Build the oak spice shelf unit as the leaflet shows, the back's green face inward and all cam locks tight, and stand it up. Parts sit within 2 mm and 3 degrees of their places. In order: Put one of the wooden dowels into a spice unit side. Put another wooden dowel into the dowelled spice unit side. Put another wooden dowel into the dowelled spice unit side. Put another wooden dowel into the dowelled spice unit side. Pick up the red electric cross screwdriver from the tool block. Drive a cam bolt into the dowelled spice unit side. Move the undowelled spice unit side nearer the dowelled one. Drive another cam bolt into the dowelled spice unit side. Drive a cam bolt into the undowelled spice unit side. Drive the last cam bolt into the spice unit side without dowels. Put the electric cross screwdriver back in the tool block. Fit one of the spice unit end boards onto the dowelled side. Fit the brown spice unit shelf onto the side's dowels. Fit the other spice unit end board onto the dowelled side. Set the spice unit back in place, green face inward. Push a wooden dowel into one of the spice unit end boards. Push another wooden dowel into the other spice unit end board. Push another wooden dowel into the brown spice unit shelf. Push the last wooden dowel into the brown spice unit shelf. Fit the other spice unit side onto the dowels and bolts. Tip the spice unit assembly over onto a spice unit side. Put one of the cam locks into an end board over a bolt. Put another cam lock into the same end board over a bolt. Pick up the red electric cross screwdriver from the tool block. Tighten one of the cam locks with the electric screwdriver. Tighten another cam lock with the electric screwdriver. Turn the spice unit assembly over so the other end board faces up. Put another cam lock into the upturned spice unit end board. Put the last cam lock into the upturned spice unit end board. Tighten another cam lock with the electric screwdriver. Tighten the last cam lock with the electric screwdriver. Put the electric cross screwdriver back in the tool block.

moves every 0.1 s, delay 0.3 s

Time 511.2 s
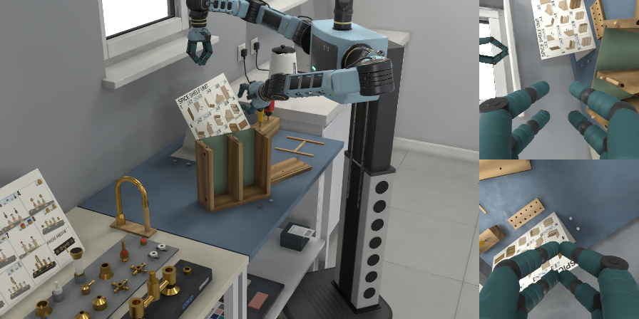C525 R461649784500600500412500452000t519494630i519507630m481507631r481493631e513611838 L505660702456544578532589468020t519518631i519482631m481482631r481518631e591614617

L497524506526487474500
L497524505526488473500
L497525505526489473500
L497524505525490475500
L496523505523491478500
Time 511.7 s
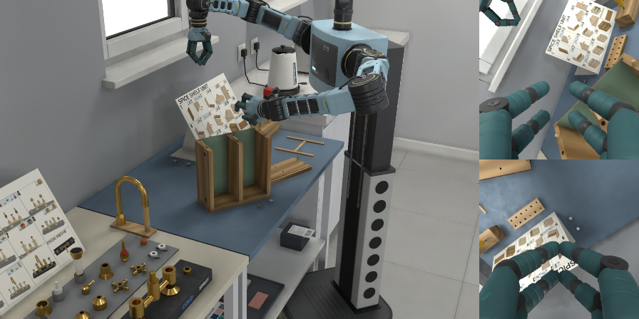C525 R461649784500600500412500452000t519494630i519507630m481507631r481493631e513611838 L503670705452531582567573512020t519518631i519482631m481482631r481518631e587626617

L497520505517493483500
L497518506511495489500
L497517507506497494500
Rt500503499 L496517509
L496517510
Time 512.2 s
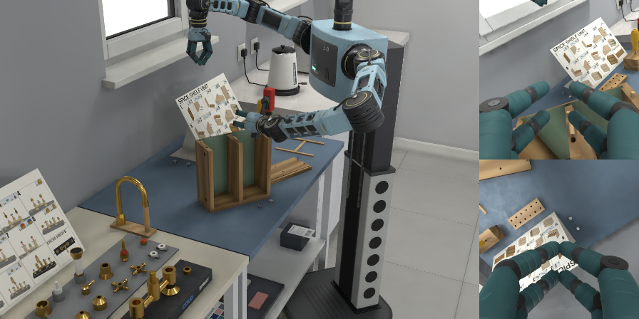C525 R461649784500600500412500452000t519494630i519507630m481507631r481493631e513611838 L501680708449519584583536542020t519518631i519482631m481482631r481518631e585639618

L496516509
Ri500496499 L498511506
hold
hold
hold
